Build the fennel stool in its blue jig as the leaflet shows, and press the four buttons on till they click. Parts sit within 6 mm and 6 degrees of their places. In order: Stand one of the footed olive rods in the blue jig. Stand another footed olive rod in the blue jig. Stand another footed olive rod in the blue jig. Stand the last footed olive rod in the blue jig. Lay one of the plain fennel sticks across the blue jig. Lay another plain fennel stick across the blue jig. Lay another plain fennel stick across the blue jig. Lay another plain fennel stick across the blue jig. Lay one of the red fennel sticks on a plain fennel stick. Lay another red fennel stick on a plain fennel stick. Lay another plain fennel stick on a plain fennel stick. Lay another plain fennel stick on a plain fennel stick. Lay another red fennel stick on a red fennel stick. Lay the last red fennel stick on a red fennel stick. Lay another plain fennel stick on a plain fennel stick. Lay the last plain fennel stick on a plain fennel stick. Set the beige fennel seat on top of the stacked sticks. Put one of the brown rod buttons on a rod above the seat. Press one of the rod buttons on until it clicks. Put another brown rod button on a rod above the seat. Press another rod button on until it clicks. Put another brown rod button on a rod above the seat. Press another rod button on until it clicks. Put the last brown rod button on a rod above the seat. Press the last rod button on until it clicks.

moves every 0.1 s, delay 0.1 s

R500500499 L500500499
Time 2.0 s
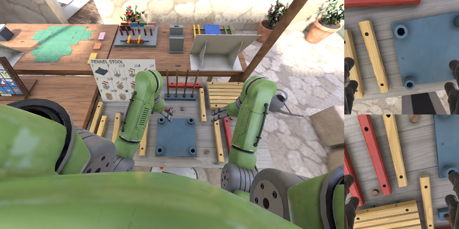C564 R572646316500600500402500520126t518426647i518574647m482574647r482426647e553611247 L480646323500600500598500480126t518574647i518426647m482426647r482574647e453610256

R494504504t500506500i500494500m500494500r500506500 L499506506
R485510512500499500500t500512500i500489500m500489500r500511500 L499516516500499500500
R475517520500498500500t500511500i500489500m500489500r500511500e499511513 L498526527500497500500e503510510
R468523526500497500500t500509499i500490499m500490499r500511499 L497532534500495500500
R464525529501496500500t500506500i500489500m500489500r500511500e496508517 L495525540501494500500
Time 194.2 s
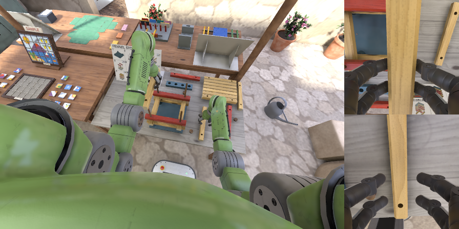C564 R559703337500600500597500477042t519471646i518529646m482528646r482471646e553629260 L471643372500600500402500518027t519521646i518478646m482478646r482521646e460603298

L498513497
L498513498500501500500
L499509499
L499506499
L500505498
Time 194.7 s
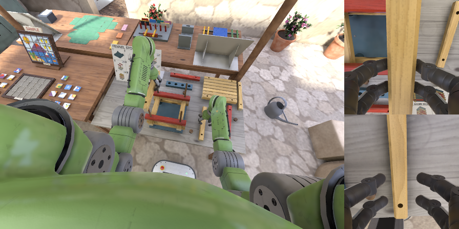C564 R559703337500600500597501477042t519471646i518529646m482528646r482471646e553629261 L470648371500600499402500520027t519521646i518478646m482478646r482521646e460606298

L500503498
hold
hold
hold
L500515499
L500532499
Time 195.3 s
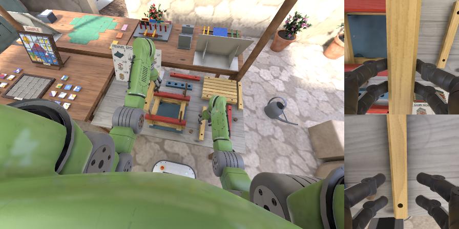C564 R559703337500600500597501477042t519471646i518529646m482528646r482471646e553629261 L470650371500600499402500520027t519521646i518478646m482478646r482521646e460607298

L500547498
L500552499
L500554499
L500548499
L500536498
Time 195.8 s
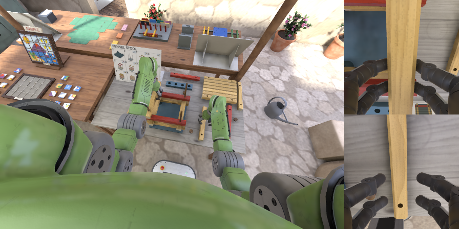C564 R559703337500600500597501477042t519471646i518529646m482528646r482471646e553629260 L470676372499600499402500520027t519521646i518478646m482478646r482521646e460619296

L500523498
L500510498
L500503498
hold
hold
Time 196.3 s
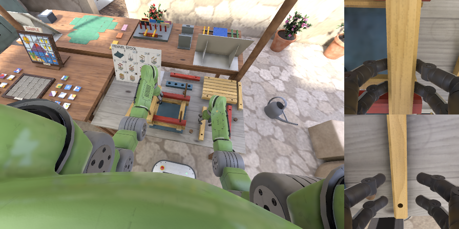C564 R559703337500600500597501477042t519471646i518529646m482528646r482471646e553629261 L470684371500600499402500520027t519521646i518478646m482478646r482521646e459623295

Lt500484494i500525490m500524490r500476490
Lt500499500i500501500m500501500r500499500
Lt500501500i500499500m500499500r500501500
Lt500501500i500499500m500499500r500501500
Lt500501500i500499500m500499500r500501500
L500500499t500502500i500498500m500498500r500502500
Lt500503500i500497500m500497500r500503500
hold
Lt500502500i500498500m500498500r500503500
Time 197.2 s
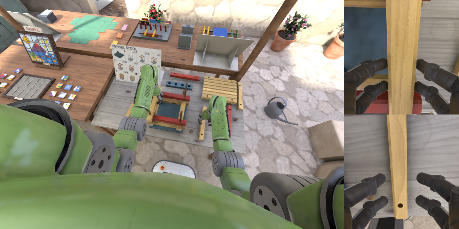C564 R559703337500600500597501477042t519471646i518529646m482528646r482471646e553629261 L470685371500600499402500520037t519526646i518473647m482473646r482526646e459623295

Lt500502500i500498500
Lm500499500
Lm500499500r500501500
L500495499
L500487499
L500474497
L500460492500501500500
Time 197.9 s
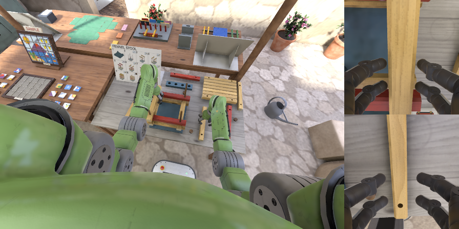C564 R559703337500600500597501477042t519471646i518529646m482528646r482471646e553629261 L470682371500600500402500520041t519528646i518471647m482471646r482528646e459623295

L498450486500503500500
L496447479499506500500
L494447476499507500500
L492448475499507500500
R500499499 L492454477499506500500
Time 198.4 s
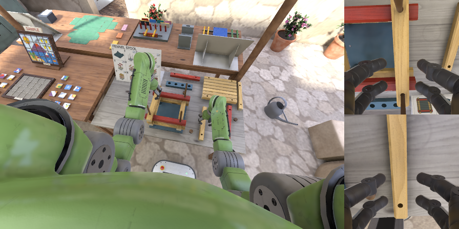C564 R559703337499600500597501477042t519471646i518529646m482528646r482471646e553629261 L468658364500600501404500526041t519528646i518471647m482471646r482529646e458615289

L494463482499504501500
L496477488
L499490494
L500498498
hold
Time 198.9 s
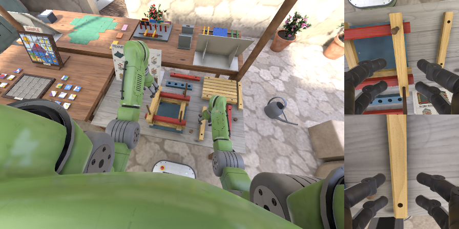C564 R560703337499600500597501477042t519471646i518529646m482528646r482471646e553629261 L466642357499600501405499532041t519528646i518471647m482471646r482529646e457605284

hold
R498512499
R497525500
R496536500
R497539500500499500500
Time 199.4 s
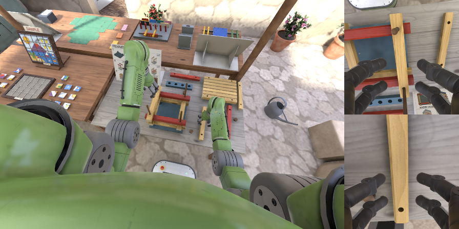C564 R559708337500600500597500477042t519471646i518529646m482528646r482471646e553630262 L466642356499600500405499532041t519528646i518471647m482471646r482529646e457605284

R498534499
R499523499
R500511499
hold
hold
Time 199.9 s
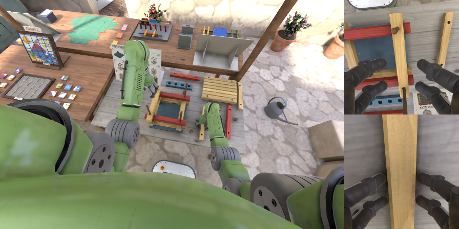C564 R558723337500600499598500478042t519471646i518529646m482528646r482471646e553632266 L466642356499600500405499532041t519528646i518471647m482471646r482529646e457605284

hold
R500500499t500502500i500498500m500498500r500502500
Rt500504500i500495500m500496500r500505500
Rm500496500
Rt500504500i500495500m500496500r500505500
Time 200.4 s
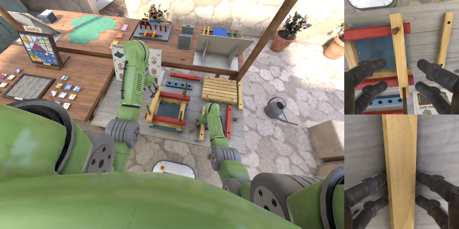C564 R558723338500600500598500478038t519473646i518527646m482527646r482473646e553632266 L466642356499600500405499532041t519528646i518471647m482471646r482529646e457605284

Rt500504500i500495500m500496500r500505500
Rt500504500i500501500m500496500r500500501
Rt500504499i500492498m500493498r500508498
Rt500517493i500473489m500475490r500527489
Rt500528486i500458477m500460478r500541477
Rt500531484i500455473m500456474r500545473
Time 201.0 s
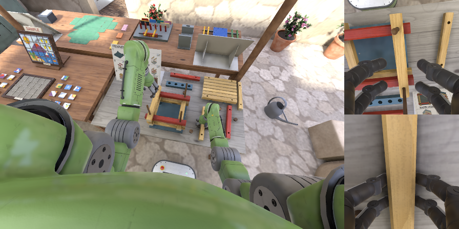C564 R558723337500600500598500478028t519478646i518522646m482522646r482478646e553632266 L466642356499600500405499532041t519528646i518471647m482471646r482529646e457605284

Ri500456474
Rr500543474
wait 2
R500498499
R500490499
R500480499
R499466500
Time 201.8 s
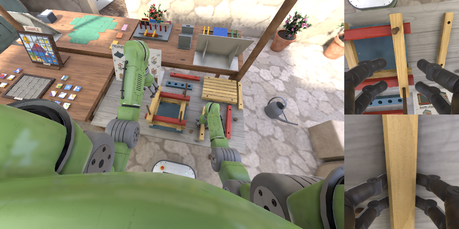C564 R558720337500600500598500478027t519479645i518522646m482522646r482479646e553632265 L466642356499600500405499532041t519528646i518471647m482471646r482529646e457605284

R499455499
R498447500
R497444500500499500500
R495444501
R493446501
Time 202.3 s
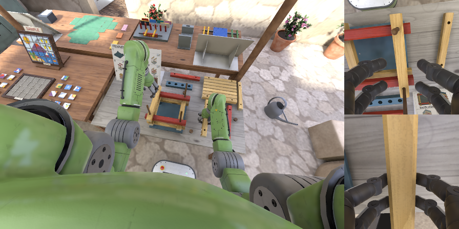C564 R557696338500600501598501479027t519479645i518522646m482522646r482479646e552628260 L466642356499600500405499532041t519528646i518471647m482471646r482529646e457605284

R490445503
R486446503
R481447505499499500500
R476450506
R471454508
